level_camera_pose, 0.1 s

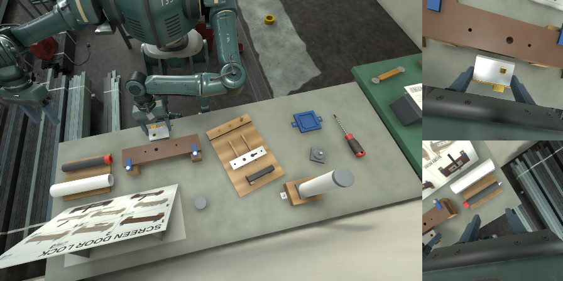R -559 527 301, -5 93 -37, -99 0 12, 56. L -234 672 329, 7 95 -32, -98 0 -21, 78. Base. Camera 740, -3 92 38, 100 3 0
R360632325495593463401500512056 L442668332507595468402500479078 B500500500

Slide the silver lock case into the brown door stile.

L442669332507595469402500479068
